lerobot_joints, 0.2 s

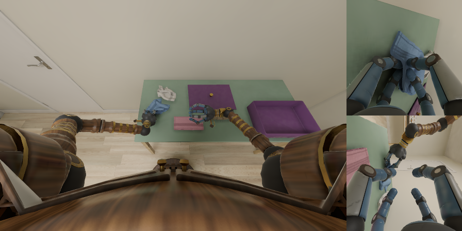R joints 78 41 -110 76 135 -72 -68, 539 -144 976, 0 100 -9, 71 6 71, 60, tips 0 -39 179, 39 0 179, 0 40 179, -40 0 179. L joints 52 57 -144 98 -26 -63 -17, 627 209 829, 82 1 -58, 40 71 58, 16, tips 0 21 176, 16 0 175, 0 -15 175, -17 0 175. Torso joints 561. Base. Head 0 62. Camera 100 -1 1786, 47 0 -89, 0 -100 0
{"right_j1.pos": 78.0, "right_j2.pos": 41.1, "right_j3.pos": -109.5, "right_j4.pos": 76.4, "right_j5.pos": 134.6, "right_j6.pos": -72.0, "right_j7.pos": -68.0, "right_grip.pos": 31, "right_thumb_x.pos": 0.0, "right_thumb_y.pos": -39.4, "right_thumb_z.pos": 179.1, "right_index_x.pos": 39.2, "right_index_y.pos": 0.3, "right_index_z.pos": 179.3, "right_middle_x.pos": 0.1, "right_middle_y.pos": 39.9, "right_middle_z.pos": 179.1, "right_ring_x.pos": -39.5, "right_ring_y.pos": -0.2, "right_ring_z.pos": 178.8, "left_j1.pos": 52.5, "left_j2.pos": 57.1, "left_j3.pos": -143.8, "left_j4.pos": 97.6, "left_j5.pos": -26.3, "left_j6.pos": -63.5, "left_j7.pos": -17.1, "left_grip.pos": 8, "left_thumb_x.pos": 0.0, "left_thumb_y.pos": 20.5, "left_thumb_z.pos": 176.5, "left_index_x.pos": 15.7, "left_index_y.pos": 0.1, "left_index_z.pos": 175.0, "left_middle_x.pos": 0.1, "left_middle_y.pos": -15.1, "left_middle_z.pos": 174.8, "left_ring_x.pos": -17.2, "left_ring_y.pos": 0.4, "left_ring_z.pos": 175.4, "t1.pos": 560.7, "forward.pos": 0.0, "left.pos": 0.0, "turn_left.pos": 0.0, "pan.pos": 0.0, "tilt.pos": 62.1}

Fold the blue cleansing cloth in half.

{"right_j1.pos": 78.0, "right_j2.pos": 41.1, "right_j3.pos": -109.5, "right_j4.pos": 76.4, "right_j5.pos": 134.6, "right_j6.pos": -71.9, "right_j7.pos": -68.0, "right_grip.pos": 31, "right_thumb_x.pos": 0.0, "right_thumb_y.pos": -39.1, "right_thumb_z.pos": 179.0, "right_index_x.pos": 38.5, "right_index_y.pos": 0.3, "right_index_z.pos": 179.2, "right_middle_x.pos": 0.1, "right_middle_y.pos": 39.7, "right_middle_z.pos": 179.0, "right_ring_x.pos": -39.7, "right_ring_y.pos": -0.2, "right_ring_z.pos": 178.8, "left_j1.pos": 53.4, "left_j2.pos": 57.2, "left_j3.pos": -144.0, "left_j4.pos": 97.6, "left_j5.pos": -26.8, "left_j6.pos": -62.9, "left_j7.pos": -17.3, "left_grip.pos": 13, "left_thumb_x.pos": 0.0, "left_thumb_y.pos": 24.1, "left_thumb_z.pos": 178.6, "left_index_x.pos": 22.6, "left_index_y.pos": 0.1, "left_index_z.pos": 178.3, "left_middle_x.pos": 0.3, "left_middle_y.pos": -22.6, "left_middle_z.pos": 178.3, "left_ring_x.pos": -23.6, "left_ring_y.pos": 0.4, "left_ring_z.pos": 178.6, "t1.pos": 560.6, "forward.pos": 0.0, "left.pos": 0.1, "turn_left.pos": 0.0, "pan.pos": 0.1, "tilt.pos": 62.1}
